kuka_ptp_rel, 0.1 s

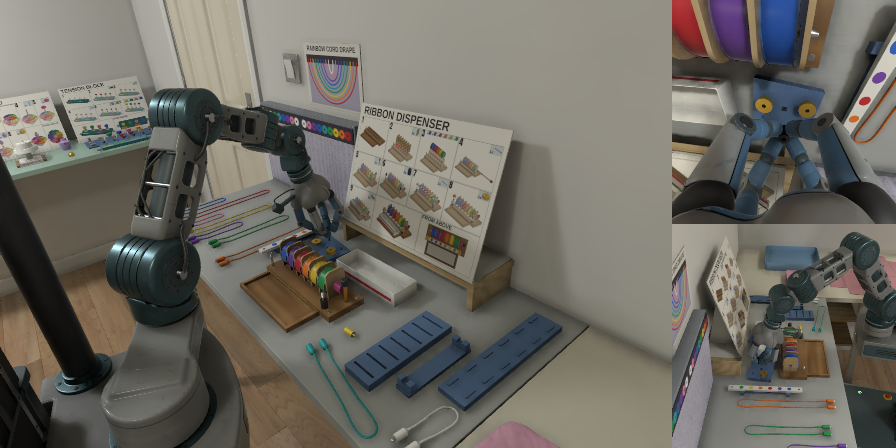R joints -76 36 28 94 16 44 -35, 506 404 68, 28 -2 -96, 45 88 11, 14, tips 0 -16 156, 16 0 156, 0 17 156, -16 0 157. Torso joints 497. Base. Camera 157 -544 605, 33 82 -46, 91 -41 -9

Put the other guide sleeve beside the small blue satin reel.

PTP_REL {A1 -3.48, A2 2.78, A3 -3.56, A4 3.32, A5 -1.97, A6 -0.45, A7 -4.20}
GRIP(9.9)
